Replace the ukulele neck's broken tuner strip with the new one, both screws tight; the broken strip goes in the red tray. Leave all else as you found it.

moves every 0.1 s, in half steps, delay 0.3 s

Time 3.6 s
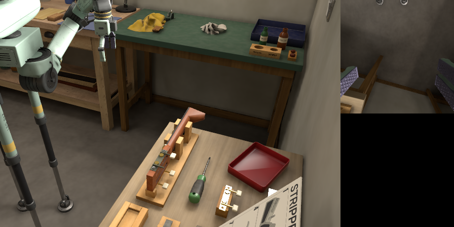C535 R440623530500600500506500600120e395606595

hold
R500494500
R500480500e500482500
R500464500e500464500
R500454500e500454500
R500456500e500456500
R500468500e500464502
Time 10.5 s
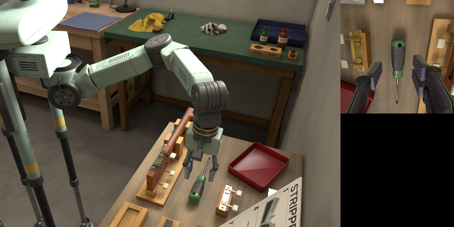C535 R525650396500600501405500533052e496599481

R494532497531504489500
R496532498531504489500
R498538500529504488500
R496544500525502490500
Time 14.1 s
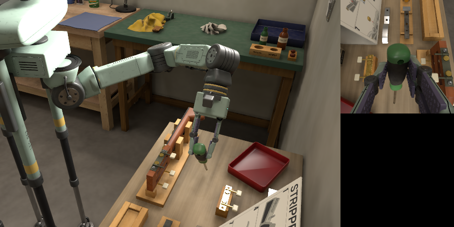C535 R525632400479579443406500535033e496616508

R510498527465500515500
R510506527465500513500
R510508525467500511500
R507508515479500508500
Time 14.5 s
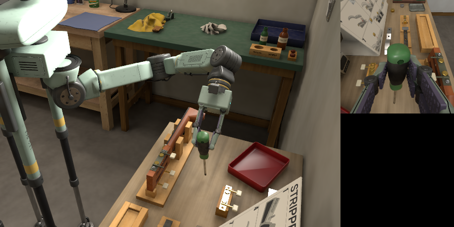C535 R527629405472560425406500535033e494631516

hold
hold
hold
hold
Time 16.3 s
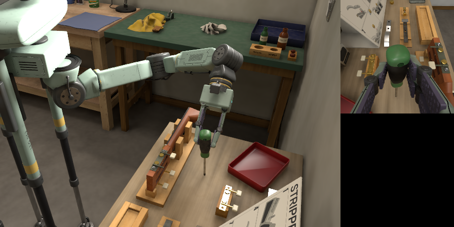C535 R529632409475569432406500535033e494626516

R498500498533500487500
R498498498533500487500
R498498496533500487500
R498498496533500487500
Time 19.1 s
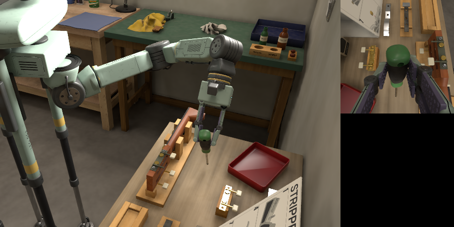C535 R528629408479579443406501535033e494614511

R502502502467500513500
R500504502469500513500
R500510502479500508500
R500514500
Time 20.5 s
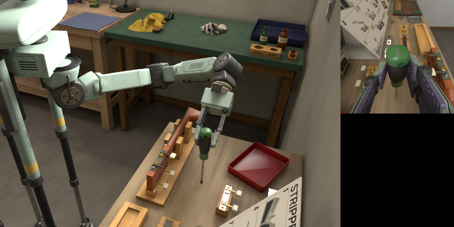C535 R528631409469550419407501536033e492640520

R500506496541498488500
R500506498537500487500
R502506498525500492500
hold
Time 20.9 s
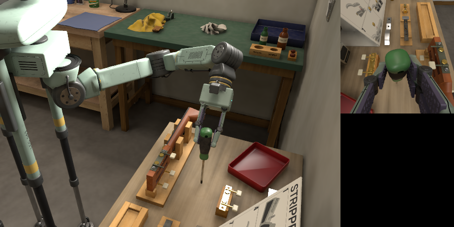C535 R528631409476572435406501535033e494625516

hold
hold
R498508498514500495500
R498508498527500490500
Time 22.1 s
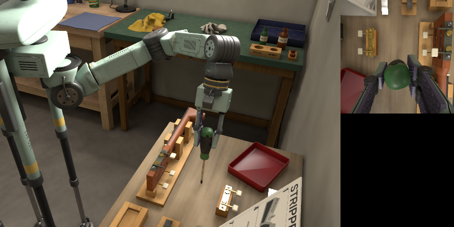C535 R528631407492597477406500535033e494600499

R502512498521500494500
R502512500
hold
hold
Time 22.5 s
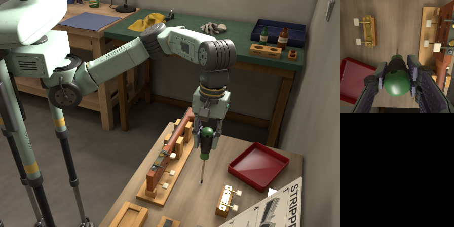C535 R528631407500600498407501536033e492593489

R500506498
R498502498500500500490
R498500498
hold
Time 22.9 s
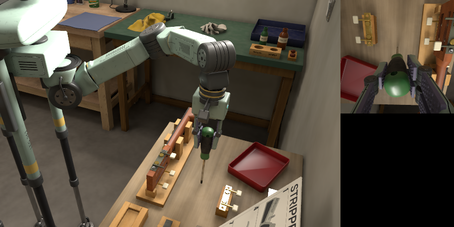C535 R528631407501600500406501535033e492592487

R500500498500500502500
R498494500500506502500
R486464505500532500500
R471430510498562500500
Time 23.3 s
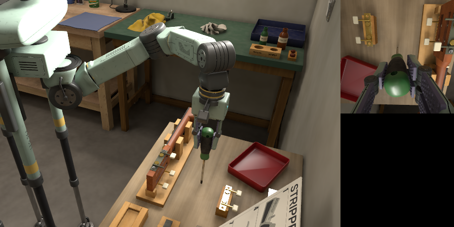C535 R528631407501600500406501535033e492592487

R459412512498580498500
R453418514498584498500
R442424515500588500500
R436430519500590500500
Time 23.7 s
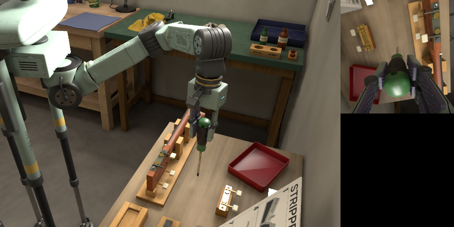C535 R524621408500600499421501562033e491590487

R432434518500590498500e489484511
R434442518498590498500e481474516
R446474515498590498500e488488519
R461504513500588498500e504512518
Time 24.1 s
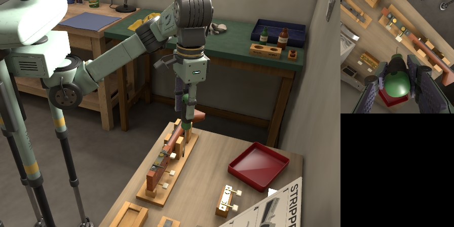C535 R512605411501600497475503597033e489587489

R479514506500556500500e509516509
R494506501500520502500
hold
hold
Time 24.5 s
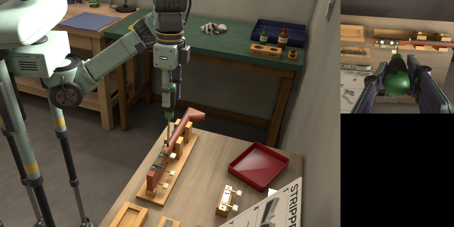C535 R502601414501600496537503593033e487585493

R494506499500528498500e502504504
R488514501500552496500
R490516503500540498500e505512506
R496514502
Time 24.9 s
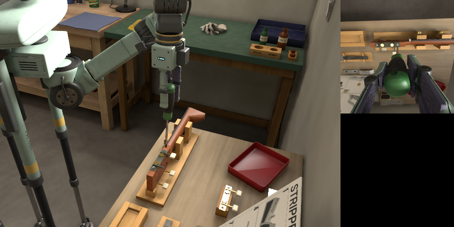C535 R501601414500600496541504591033e488586493

R500512500
R500510500500496500500
R500506500500472502500
R500504500500440502500
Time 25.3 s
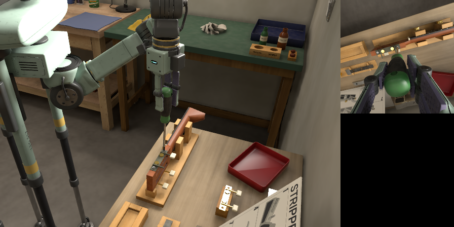C535 R499605414500600496561503579033e489588495

R500504498500410504500
R502504498499388506500e483476511
R502504498499380506500e492488503
R500504498499376506500e500500502
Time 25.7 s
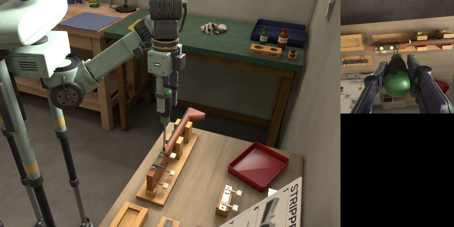C535 R499605414501600496536503593033e487586496

R500504500497376506500e500502502
R500504500497378506500e502504502
R502504500497376506500e502504504
R502504498497376506500e502504502
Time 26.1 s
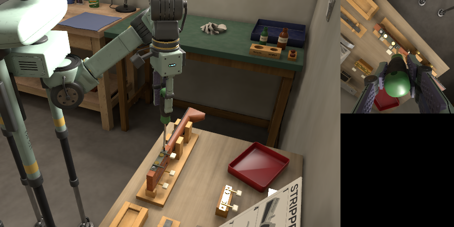C535 R500605414501600497452503588033e484582497

R500504498497376506500e502502504
R500504500500378504500e502504502
R500504500500378504500e500502504
R502504500499378506500e502504504
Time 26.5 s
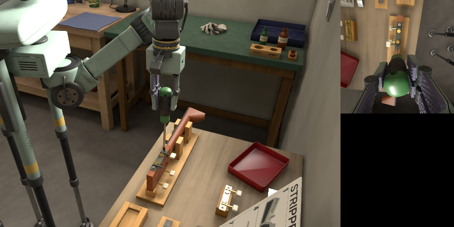C535 R500605415500600497402501518033e484582497

R502504500499376506500e500502504
R500504500499376506500e502504502
R498504500500376504500e500502504
R500504500499378506500e502502504
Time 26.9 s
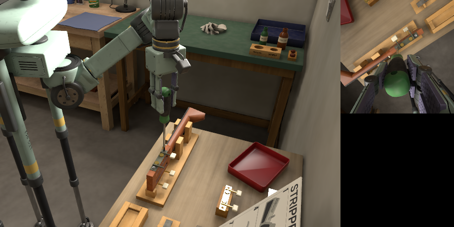C535 R500605415500600496424498435033e484582497

R500504500497376506500e500502504
R500504500497374506500e502504502
R500504498499378506500e506508501
R500504498499378506500e496496504
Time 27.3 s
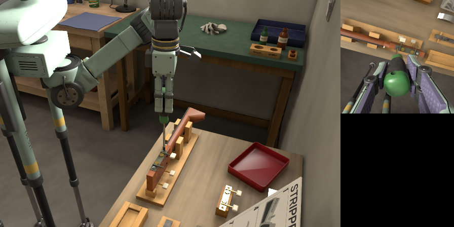C535 R499605415500600496502496400033e484582497

R500504498499376506500e489488507
R500504500498384504500e492492505
R500504498500424502500
R502506498500472502500
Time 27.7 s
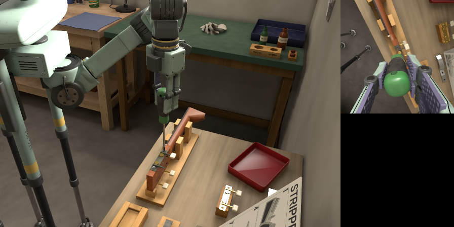C535 R499605415500600496579497438033e484582498

hold
hold
R500496500e506506499
R500490500500506500500e509508493
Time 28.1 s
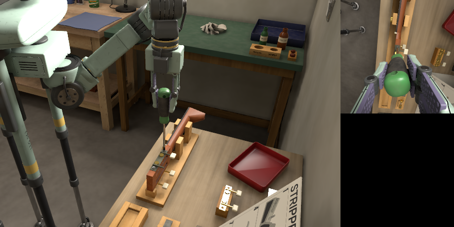C535 R499605415501600496597499478033e482580498

R500490500500548498500e519522488
R500494500500592496500e532538483
R502498500500614496500
R502500500500620496500e519524488
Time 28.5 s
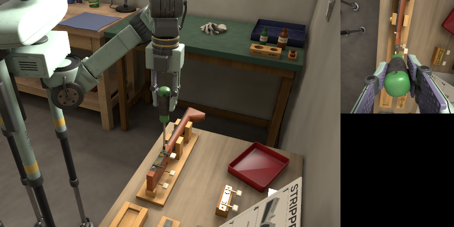C535 R499604415500600496596498473033e483581498

R500500500501622494500e504504496
R498500500501618494500e498496500
R500500500501620494500e498498500
R502500500500622496500e498500500
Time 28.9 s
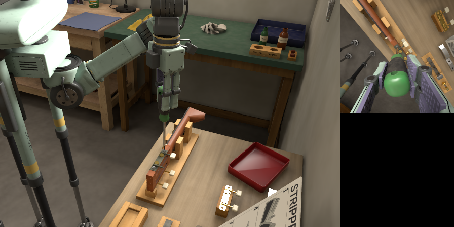C535 R500603415500600496544496410033e489588494

R500498500500618496500e500498500
R500500500501622494500e500498500
R500500500501620494500e500498500
R500500500500620496500e498500500
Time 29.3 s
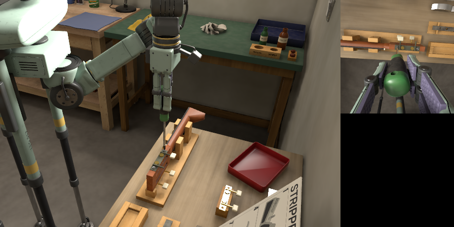C535 R500603415500600496459496409033e488588494

R500498500500622496500e498498500
R500500500501622494500e500500500
R500500500501620494500e500500500
R500500498500622496500e500500498
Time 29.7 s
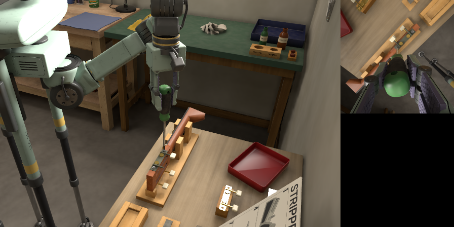C535 R499603415500600496404499474033e488587494

R500500498500620496500e500498498
R500500500500622496500e500498500
R500500500501622494500e500500500
R500500500501618494500e500500500
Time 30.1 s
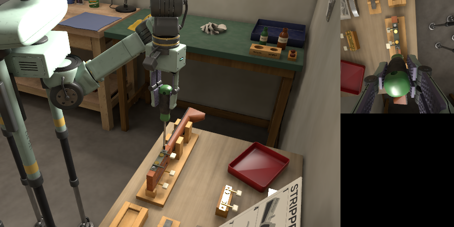C535 R500603414500600496418503557033e488588494

R498500500501620494500e500500498
R498500500502612496500e500500500
R498508500502574498500
R500514500500520500500
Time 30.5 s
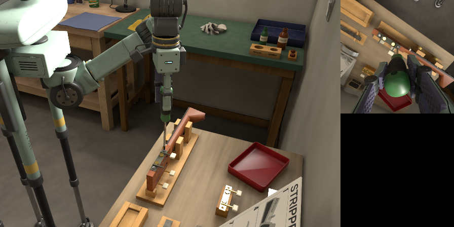C535 R500603414501600496492504600033e488588494

R502512500500456502500e487484515
R502504500500406504500
R500504500500384504500e477472514
R500504500500378504500e487486507
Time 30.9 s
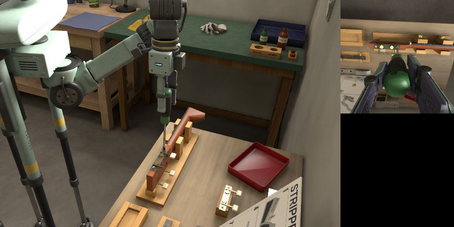C535 R499605414501600496529503596033e489589494

R502504500499378506500e494494503
R502504500499378506500e500500502
R502504500499376506500e506508499
R502504500499380506500e502504500
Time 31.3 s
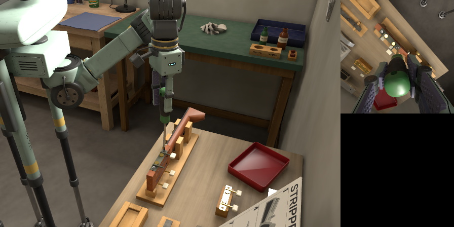C535 R499605414501600496450504586033e484583497

R500504500499378506500e498498504
R500504500499376506500e500500504
R500504500499378506500e506508501
R500504500499376506500e502506502
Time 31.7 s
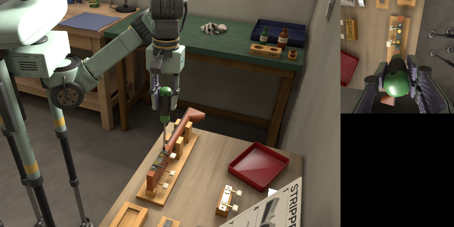C535 R500605415501600496401501516033e484583497

R500504500499380506500e498500504
R500504500497378506500e500502504
R500504500497376506500e506508503
R500504498499378506500e502504502
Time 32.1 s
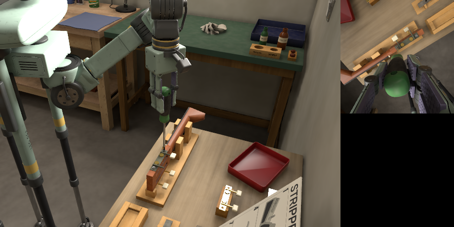C535 R499605415501600496425498434033e484582497

R500504498499376506500e502502502
R500504498498376504500e502504502
R500504498498378504500e504506502
R502504498497376506500e494494505
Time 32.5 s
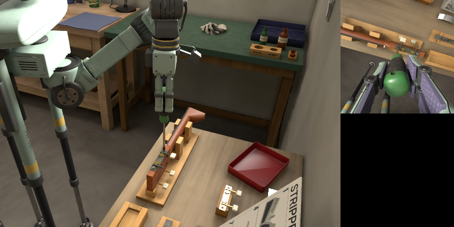C535 R499605415500600496503496400033e484582497

R502504498497378506500e487486507
R500504498500388504500e492492505
R500504498500426502500
R502504498500472500500
